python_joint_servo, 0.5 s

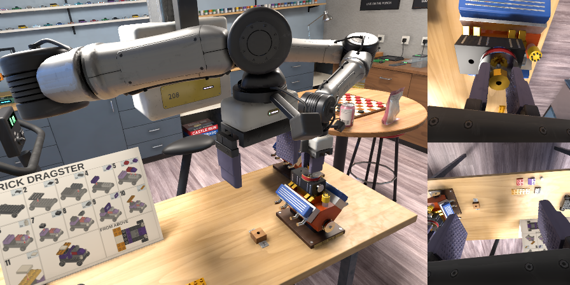R joints 100 28 -89 79 -82 97 -128, 603 -148 432, 0 0 -100, 0 -100 0, 94. L joints 86 48 -106 123 78 -76 154, 411 195 215, 0 0 -100, 98 -22 0, 24. Torso joints 572. Base. Camera 889 -380 645, -79 43 -43, 51 85 -8
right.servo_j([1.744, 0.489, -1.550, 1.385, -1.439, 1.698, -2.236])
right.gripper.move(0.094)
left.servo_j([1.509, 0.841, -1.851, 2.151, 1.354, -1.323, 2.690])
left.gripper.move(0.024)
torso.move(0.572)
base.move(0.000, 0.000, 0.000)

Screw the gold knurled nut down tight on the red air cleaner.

left.servo_j([1.496, 0.839, -1.855, 2.144, 1.340, -1.314, 2.690])
left.gripper.move(0.000)
